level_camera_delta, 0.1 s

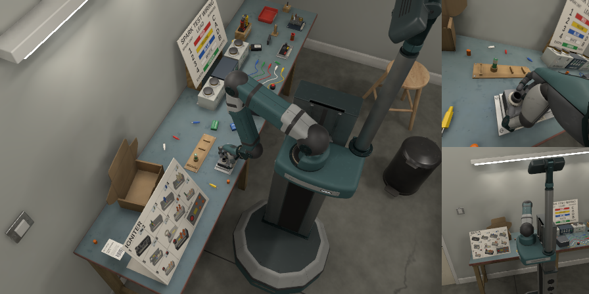R 6 1572 1009, -32 93 -16, -47 -1 89, 26, tips 16 18 106, 17 76 108, 7 43 69. Base. Camera 1614, 0 82 57, 100 0 0

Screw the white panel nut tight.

R502501501511478484503t499499500i498500499m500501505
